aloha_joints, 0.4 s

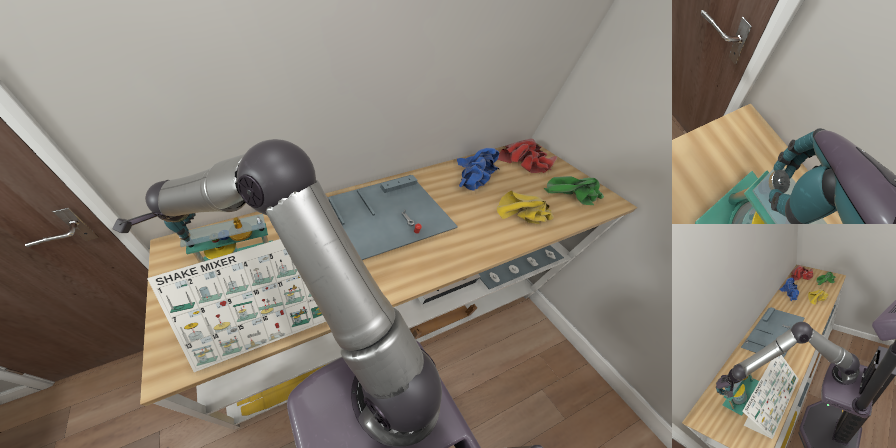R joints -21 47 19 74 -44 31 46, 631 345 225, -2 0 -100, 96 28 -2, 19, tips 15 31 124, 24 65 125, 6 65 125, -9 40 59, -21 40 53. Torso joints 809. Base. Camera 15 126 832, 61 -25 -75, -37 -93 0
[-0.360, 0.825, 0.340, 1.288, -0.775, 0.550, 0.801, 0.20, 0.015, 0.031, 0.124, 0.024, 0.065, 0.125, 0.006, 0.065, 0.125, -0.009, 0.040, 0.059, -0.021, 0.040, 0.053, 0.809, 0.000, 0.000, 0.000]

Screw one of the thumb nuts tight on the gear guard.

[-0.695, 0.971, 0.012, 0.971, -0.711, 1.133, 1.621, 0.05, 0.017, 0.042, 0.121, 0.023, 0.059, 0.124, 0.006, 0.057, 0.123, -0.010, 0.041, 0.057, -0.021, 0.041, 0.051, 0.809, 0.000, 0.000, 0.000]
